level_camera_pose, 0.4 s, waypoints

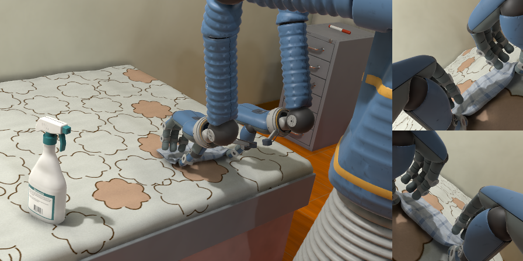R 220 816 1768, -24 90 35, -66 -42 62, 29, tips 26 48 197, 37 103 200, 7 103 200, -22 104 193. L 75 816 1670, -24 90 35, 32 42 -85, 29, tips 27 -48 198, 37 -103 200, 7 -103 199, -22 -104 194. Camera 1303, 6 40 91, 99 -14 0
R555704692476590535434458562029t500500500i500500500m500500500r500500500 L519704667476590535532542415029t500500500i500500500m500500500r500500500

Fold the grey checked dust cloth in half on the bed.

R558696689476591535434459562041t501487502m500501500 L521694663477591535532541415039t500510502m500499500
